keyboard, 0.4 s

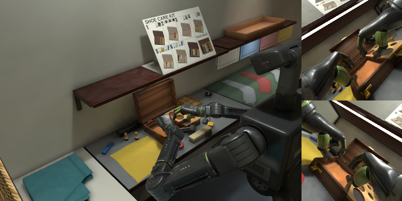R 97 825 1264, -57 78 26, -71 -62 33, 25, tips 15 27 124, 24 66 125, 7 67 125, -10 40 66, -21 39 60. L 27 827 1209, -15 79 60, 21 62 -76, 25, tips 15 -27 124, 24 -67 125, 6 -67 125, -10 -40 66, -21 -39 60. Base. Camera 913, -3 48 88, 100 6 0

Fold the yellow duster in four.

R> d10 r22 s8 L> d5 r23 s12
